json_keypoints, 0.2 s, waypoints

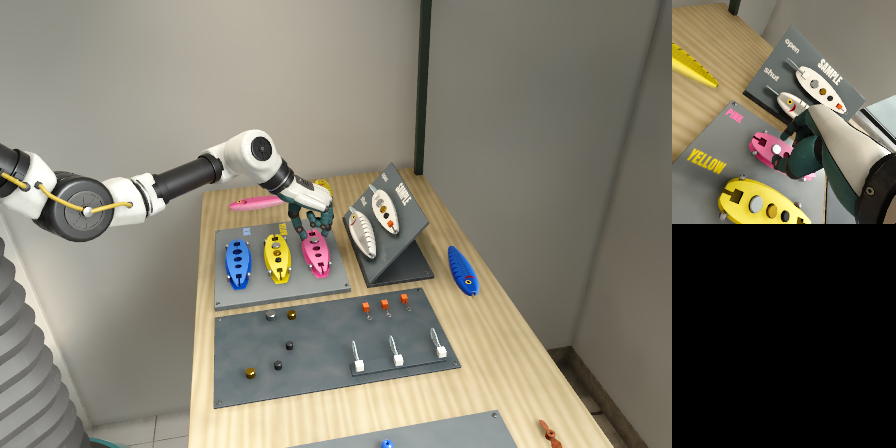R 581 -398 44, 0 0 -100, 70 -71 0, 14, tips 14 26 124, 15 68 126, 6 42 71, -10 41 64, -21 39 59. Base. Camera -148 -978 646, 69 49 -53, 56 -83 -4
{"arm": {"points": [581.3, -397.6, 163.8, 569.5, -386.0, 43.8, 593.3, -410.1, 43.9], "thumb": [14.5, 26.0, 124.1], "index": [14.8, 68.1, 125.6], "middle": [6.2, 41.6, 71.0], "ring": [-10.2, 40.9, 64.3], "little": [-21.2, 39.4, 58.6]}, "base": [0.0, 0.0, 0.000]}

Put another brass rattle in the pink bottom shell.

{"arm": {"points": [565.5, -405.4, 177.8, 554.1, -393.2, 57.8, 577.7, -417.0, 57.8], "thumb": [14.8, 26.6, 124.1], "index": [14.5, 66.8, 125.5], "middle": [5.9, 42.2, 72.3], "ring": [-10.2, 41.0, 65.2], "little": [-21.2, 39.4, 59.6]}, "base": [0.5, -0.2, 0.000]}
